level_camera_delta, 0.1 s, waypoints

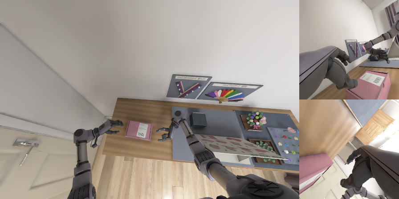R 72 820 133, -98 7 -18, 19 40 -90, 36, tips 15 11 124, 24 82 126, 5 43 74, -11 40 66, -27 38 59. L -224 754 178, 73 67 12, -50 64 -58, 55, tips 15 -11 125, 24 -82 126, 5 -82 125, -11 -40 66, -27 -38 60. Base. Camera 1722, 0 87 49, 100 0 0

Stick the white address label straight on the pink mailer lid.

done
